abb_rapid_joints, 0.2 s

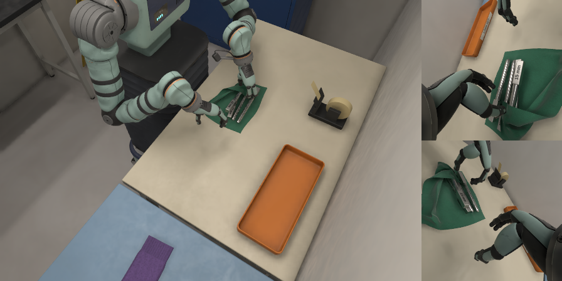R joints 3 13 -7 139 63 -119 35, 353 -176 73, 0 1 -100, 88 47 0, 60, tips 13 3 104, 18 76 105, 3 76 105. L joints 38 15 -46 117 65 -132 83, 380 14 62, -12 18 -98, -88 44 19, 42, tips 13 -12 104, 18 -66 105, 3 -66 105. Torso joints 271. Base. Camera 659 -655 883, -28 44 -85, 85 53 -1
T_ROB_R: MoveAbsJ [3.3,13.2,-6.7,139.0,62.9,-119.3,35.3], vmax, fine, tool0;
T_ROB_R: g_MoveTo 60.4;
T_ROB_R: Set_thumb [12.5,2.7,104.4];
T_ROB_R: Set_index [17.5,75.6,105.4];
T_ROB_R: Set_middle [3.3,75.8,105.1];
T_ROB_L: MoveAbsJ [37.7,15.4,-46.0,117.1,65.4,-132.1,83.0], vmax, fine, tool0;
T_ROB_L: g_MoveTo 41.7;
T_ROB_L: Set_thumb [12.8,-12.1,104.3];
T_ROB_L: Set_index [17.9,-66.3,105.1];
T_ROB_L: Set_middle [2.9,-66.4,104.9];
Set_torso [270.6];
Set_base [0.0,0.0,0.0];

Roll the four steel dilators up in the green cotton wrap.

T_ROB_R: g_MoveTo 60.3;
T_ROB_R: Set_thumb [13.1,3.2,104.1];
T_ROB_R: Set_index [17.6,75.6,105.5];
T_ROB_R: Set_middle [3.4,75.8,105.1];
T_ROB_L: MoveAbsJ [39.1,15.8,-46.1,116.3,70.7,-132.7,78.1], vmax, fine, tool0;
T_ROB_L: g_MoveTo 41.9;
T_ROB_L: Set_thumb [12.8,-11.9,104.3];
T_ROB_L: Set_index [17.9,-66.4,105.0];
T_ROB_L: Set_middle [3.0,-66.5,104.8];
